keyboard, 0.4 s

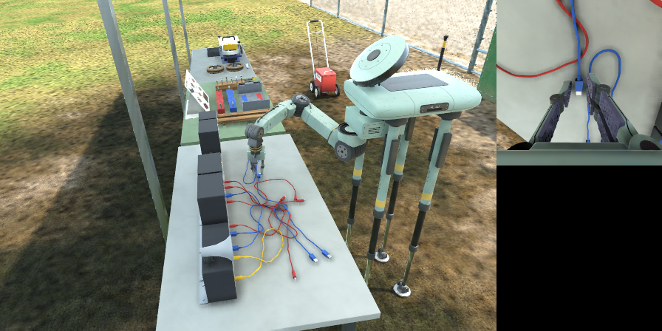R -15 938 1438, 2 99 14, -99 0 16, 26. Base. Camera 1808, -4 53 85, 100 7 0

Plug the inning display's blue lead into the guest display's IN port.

> f18 k1
